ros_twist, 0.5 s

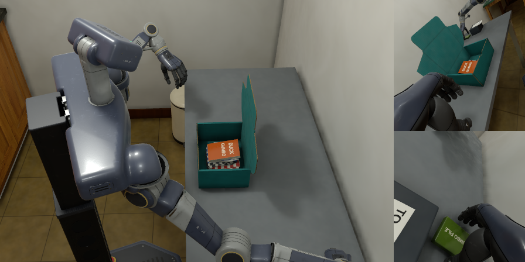R 586 -452 832, 12 -7 -99, 50 87 -1, 79, tips 15 1 125, 21 95 126, 4 96 125, -13 97 122, -28 97 106. L 373 467 1001, 8 -19 -98, -40 89 -21, 47, tips 15 -16 125, 21 -77 126, 4 -78 125, -13 -78 122, -28 -80 109. Base. Camera -22 -872 2044, 25 68 -69, 93 -36 0

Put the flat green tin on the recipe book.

right_twist: {linear: {x: 0.002, y: -0.002, z: -0.024}, angular: {x: 0.02, y: 0.02, z: 0.00}}
right_gripper: {position: 0.083}
right_thumb: {thumb_x: 0.000, thumb_y: -0.002, thumb_z: 0.000}
right_index: {index_x: 0.000, index_y: -0.001, index_z: -0.002}
right_middle: {middle_x: 0.000, middle_y: -0.003, middle_z: 0.000}
right_ring: {ring_x: 0.000, ring_y: 0.000, ring_z: 0.000}
right_little: {little_x: 0.000, little_y: -0.002, little_z: 0.000}
left_twist: {linear: {x: 0.000, y: 0.000, z: 0.000}, angular: {x: 0.00, y: 0.00, z: 0.00}}
left_gripper: {position: 0.046}
left_thumb: {thumb_x: 0.000, thumb_y: 0.000, thumb_z: 0.000}
left_index: {index_x: 0.000, index_y: 0.000, index_z: 0.000}
left_middle: {middle_x: 0.000, middle_y: 0.000, middle_z: 0.000}
left_ring: {ring_x: 0.000, ring_y: 0.000, ring_z: 0.000}
left_little: {little_x: 0.000, little_y: 0.000, little_z: 0.000}
cmd_vel: {linear: {x: 0.000, y: 0.000}, angular: {z: 0.000}}
